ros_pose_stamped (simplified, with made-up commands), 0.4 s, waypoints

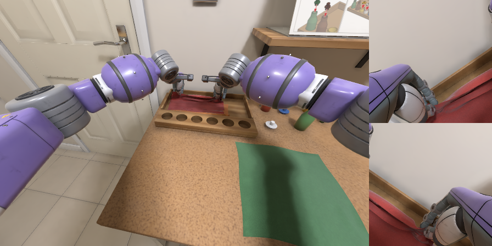R 754 -66 50, 19 0 -98, 98 -3 19, 0, tips 17 47 122, 27 55 126, 4 53 125, -12 49 122. L 759 111 51, 20 -1 -98, -98 3 -20, 0, tips 14 -48 120, 22 -57 125, 4 -57 124, -13 -54 122. Base. Head 8 42. Camera 214 12 360, 74 10 -67, 14 -99 0
right_pose: {position: {x: 0.7538, y: -0.0663, z: 0.0501}, orientation: {x: 0.713, y: 0.695, z: 0.069, w: 0.069}}
right_gripper: {position: 0.0000}
right_thumb: {thumb_x: 0.0169, thumb_y: 0.0473, thumb_z: 0.1218}
right_index: {index_x: 0.0270, index_y: 0.0547, index_z: 0.1258}
right_middle: {middle_x: 0.0044, middle_y: 0.0526, middle_z: 0.1245}
right_ring: {ring_x: -0.0125, ring_y: 0.0488, ring_z: 0.1219}
left_pose: {position: {x: 0.7590, y: 0.1114, z: 0.0515}, orientation: {x: -0.692, y: 0.714, z: -0.072, w: 0.069}}
left_gripper: {position: 0.0000}
left_thumb: {thumb_x: 0.0143, thumb_y: -0.0482, thumb_z: 0.1204}
left_index: {index_x: 0.0222, index_y: -0.0575, index_z: 0.1251}
left_middle: {middle_x: 0.0040, middle_y: -0.0574, middle_z: 0.1236}
left_ring: {ring_x: -0.0126, ring_y: -0.0537, ring_z: 0.1217}
base: {forward: 0.0000, left: 0.0000, turn_left: 0.000}
head: {pan: 0.139, tilt: 0.734}

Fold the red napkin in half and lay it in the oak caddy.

right_pose: {position: {x: 0.7573, y: -0.0669, z: 0.0458}, orientation: {x: 0.712, y: 0.695, z: 0.073, w: 0.073}}
right_thumb: {thumb_x: 0.0194, thumb_y: 0.0703, thumb_z: 0.1095}
right_index: {index_x: 0.0199, index_y: 0.0371, index_z: 0.1178}
right_middle: {middle_x: 0.0047, middle_y: 0.0450, middle_z: 0.1207}
right_ring: {ring_x: -0.0125, ring_y: 0.0494, ring_z: 0.1219}
left_pose: {position: {x: 0.7630, y: 0.1119, z: 0.0467}, orientation: {x: -0.692, y: 0.714, z: -0.075, w: 0.073}}
left_thumb: {thumb_x: 0.0184, thumb_y: -0.0679, thumb_z: 0.1094}
left_index: {index_x: 0.0200, index_y: -0.0396, index_z: 0.1172}
left_middle: {middle_x: 0.0044, middle_y: -0.0519, middle_z: 0.1211}
left_ring: {ring_x: -0.0126, ring_y: -0.0544, ring_z: 0.1217}
base: {forward: -0.0001, left: 0.0000, turn_left: 0.000}
